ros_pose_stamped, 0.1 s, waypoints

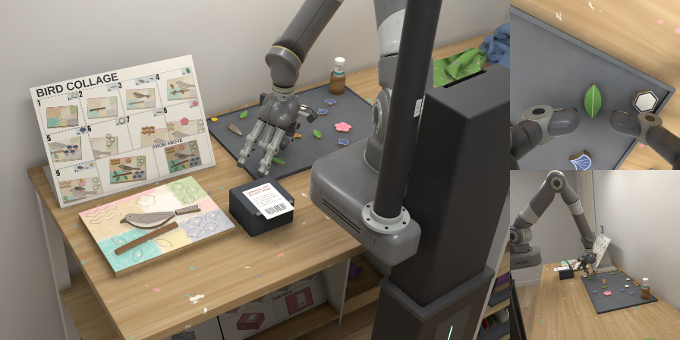R 480 -14 46, -2 5 -100, -32 95 5, 28, tips 0 -27 158, 30 122 159, 0 24 160, -30 125 157. Base. Camera -720 960 1136, 64 -48 -60, -58 -81 3
pose: {position: {x: 0.4803, y: -0.0140, z: 0.0464}, orientation: {x: 0.161, y: -0.987, z: -0.026, w: 0.004}}
gripper: {position: 0.0281}
thumb: {thumb_x: 0.0000, thumb_y: -0.0271, thumb_z: 0.1576}
index: {index_x: 0.0303, index_y: 0.1222, index_z: 0.1593}
middle: {middle_x: 0.0000, middle_y: 0.0243, middle_z: 0.1602}
ring: {ring_x: -0.0303, ring_y: 0.1247, ring_z: 0.1565}
base: {forward: 0.0000, left: 0.0000, turn_left: 0.000}

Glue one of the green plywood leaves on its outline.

pose: {position: {x: 0.4798, y: -0.0138, z: 0.0227}, orientation: {x: 0.161, y: -0.987, z: -0.026, w: 0.005}}
gripper: {position: 0.0282}
thumb: {thumb_x: 0.0000, thumb_y: -0.0273, thumb_z: 0.1576}
index: {index_x: 0.0303, index_y: 0.1253, index_z: 0.1562}
middle: {middle_x: 0.0000, middle_y: 0.0244, middle_z: 0.1601}
ring: {ring_x: -0.0303, ring_y: 0.1248, ring_z: 0.1564}
base: {forward: 0.0005, left: 0.0000, turn_left: 0.000}
